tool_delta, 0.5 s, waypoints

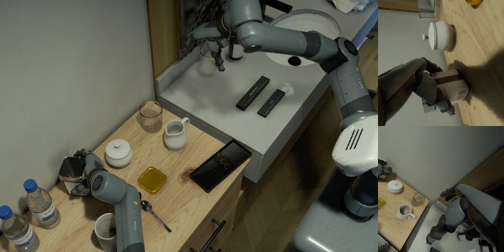R 44 794 888, 0 100 0, -80 0 60, 96, tips 17 -13 122, 29 106 124, 6 107 125, -18 107 121. L -336 1090 681, -76 64 10, -13 1 -99, 93, tips 17 8 123, 28 -100 125, 6 -103 125, -18 -102 121. Camera 1154, 0 78 63, 100 0 0

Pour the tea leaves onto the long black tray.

R500500500 L484503435500500500503t500504499i500494499m500497500r500497500
